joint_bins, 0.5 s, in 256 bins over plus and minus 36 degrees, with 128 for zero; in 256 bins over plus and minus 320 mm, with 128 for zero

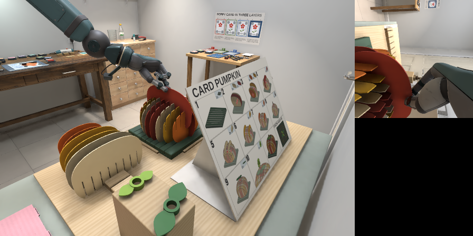R joints 83 89 48 -21 -55, 139 -804 1029, -42 -63 -65, 74 -65 15, 0, tips 15 39 124, 17 52 126, 7 44 68. Torso joints 941. Base. Camera -471 -831 1246, 88 -1 -47, -1 -100 1

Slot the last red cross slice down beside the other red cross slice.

128 143 111 130 128 0 128 128 128 128 128 128 128 128 128 128 128 128 128
